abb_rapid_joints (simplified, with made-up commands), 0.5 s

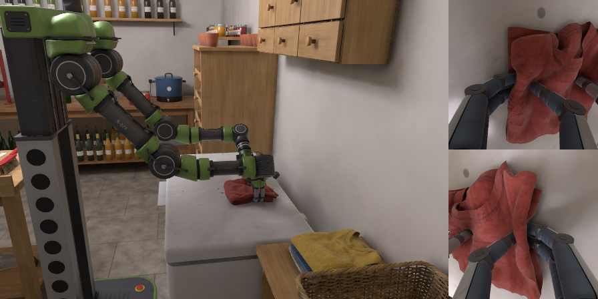R joints 2 35 56 58 -90 85, 686 -105 872, 8 31 -95, 4 -95 -31, 3, tips 0 -12 146, 12 8 147, -12 7 147. L joints -6 34 58 57 -83 91, 682 28 873, 8 -31 -95, -2 -95 31, 19, tips 0 19 145, 12 -16 146, -12 -17 147. Torso joints 640. Base. Camera 374 -1263 1484, 14 94 -32, 99 -15 1
T_ROB_R: MoveAbsJ [2.0,34.9,56.0,58.0,-90.3,84.7], v10, fine, tool0;
T_ROB_R: g_MoveTo 2.7;
T_ROB_R: Set_thumb [0.0,-12.3,146.0];
T_ROB_R: Set_index [11.5,8.3,146.7];
T_ROB_R: Set_middle [-11.5,6.6,147.4];
T_ROB_L: MoveAbsJ [-5.6,34.1,57.7,57.5,-83.3,90.7], v10, fine, tool0;
T_ROB_L: g_MoveTo 18.9;
T_ROB_L: Set_thumb [0.0,19.4,144.7];
T_ROB_L: Set_index [11.5,-16.0,146.4];
T_ROB_L: Set_middle [-11.5,-17.1,146.5];
Set_torso [639.8];
Set_base [0.0,0.0,0.0];

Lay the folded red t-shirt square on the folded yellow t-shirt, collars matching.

T_ROB_R: MoveAbsJ [2.0,35.1,55.5,58.0,-90.1,84.5], v10, fine, tool0;
T_ROB_R: g_MoveTo 0.0;
T_ROB_R: Set_thumb [0.0,17.9,127.8];
T_ROB_R: Set_index [11.5,-14.4,134.5];
T_ROB_R: Set_middle [-11.5,-17.5,133.8];
T_ROB_L: MoveAbsJ [-5.2,35.7,55.0,57.2,-84.1,91.2], v30, fine, tool0;
T_ROB_L: g_MoveTo 60.3;
T_ROB_L: Set_thumb [0.0,35.3,146.1];
T_ROB_L: Set_index [11.5,-43.4,145.6];
T_ROB_L: Set_middle [-11.5,-39.6,146.5];
Set_base [0.0,-0.1,0.0];
